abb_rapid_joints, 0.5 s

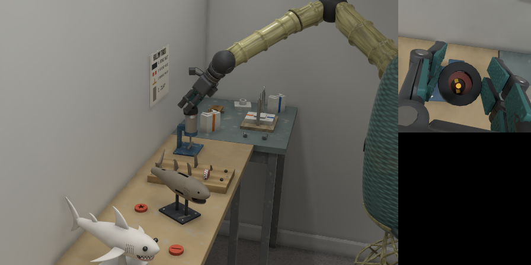R joints 124 40 45 104 72 47 73, 886 -229 195, 60 -1 -80, -1 -100 1, 56. Torso joints 653. Camera 117 1463 808, 36 -86 -37, -92 -40 3
MoveAbsJ [123.7,39.9,45.4,103.7,72.0,46.6,72.7], vmax, fine, tool0;
g_MoveTo 55.6;
Set_torso [652.8];

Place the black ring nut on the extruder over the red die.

MoveAbsJ [123.7,40.5,45.1,105.1,68.2,46.4,75.8], vmax, fine, tool0;
g_MoveTo 43.8;
